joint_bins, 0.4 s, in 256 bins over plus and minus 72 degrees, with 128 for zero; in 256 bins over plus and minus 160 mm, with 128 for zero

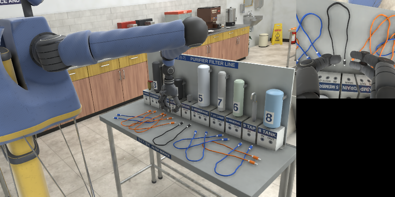R joints 97 39 -115 111 -68 -2 62, 696 -197 136, 0 2 -100, -14 99 2, 21, tips 0 -23 158, 15 21 160, -15 21 160. Torso joints 857. Camera -225 -1323 788, 52 77 -36, 81 -59 -8

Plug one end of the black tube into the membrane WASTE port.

125 128 125 111 132 132 107 35 128 128 128 128 128 128 128 128 128 129
